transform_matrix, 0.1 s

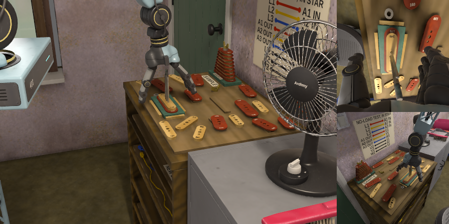R 527 367 73, 12 3 -99, 97 23 12, 152, tips 0 -93 176, 30 90 178, 0 90 178, -30 90 178. Camera 443 -1026 642, 6 90 -42, 100 -7 -1
matrix: -0.234 0.965 0.118 0.527 0.972 0.233 0.027 0.367 -0.001 0.121 -0.993 0.073; gripper: 0.152; thumb: 0.000 -0.093 0.176; index: 0.030 0.090 0.178; middle: 0.000 0.090 0.178; ring: -0.030 0.090 0.178

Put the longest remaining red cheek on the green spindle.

matrix: -0.251 0.962 0.109 0.526 0.968 0.250 0.027 0.383 -0.001 0.112 -0.994 0.085; index: 0.030 0.090 0.179; middle: 0.000 0.091 0.178; ring: -0.030 0.091 0.178
